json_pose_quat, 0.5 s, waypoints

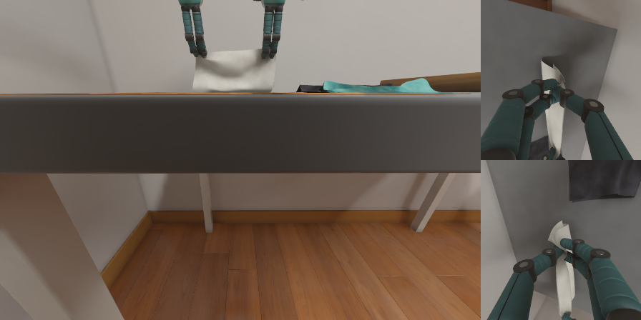R 711 -76 108, 38 -1 -93, -93 -1 -38, 0, tips 0 -4 146, 12 7 147, -12 8 147. L 710 113 111, 45 -1 -89, 89 1 45, 0, tips 0 -6 141, 12 -13 144, -12 -4 145. Base. Head 0 23. Camera 176 0 1, 92 0 -39, 0 -100 0
{"right": {"position": [0.711, -0.076, 0.108], "rotation": [0.132, -0.697, 0.691, -0.138], "gripper": 0.000, "thumb": [0.000, -0.004, 0.146], "index": [0.012, 0.007, 0.147], "middle": [-0.012, 0.008, 0.147]}, "left": {"position": [0.710, 0.113, 0.111], "rotation": [0.169, 0.684, 0.691, 0.162], "gripper": 0.000, "thumb": [0.000, -0.006, 0.141], "index": [0.012, -0.013, 0.144], "middle": [-0.012, -0.004, 0.145]}, "base": [0.000, 0.000, 0.000], "head": [0.002, 0.400]}

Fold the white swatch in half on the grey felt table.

{"right": {"position": [0.685, -0.076, 0.084], "rotation": [0.119, -0.699, 0.694, -0.125], "thumb": [0.000, 0.018, 0.133], "index": [0.012, -0.010, 0.138], "middle": [-0.012, -0.011, 0.138]}, "left": {"position": [0.687, 0.113, 0.089], "rotation": [0.177, 0.682, 0.689, 0.170], "thumb": [0.000, -0.017, 0.134], "index": [0.012, -0.005, 0.141], "middle": [-0.012, 0.008, 0.139]}}
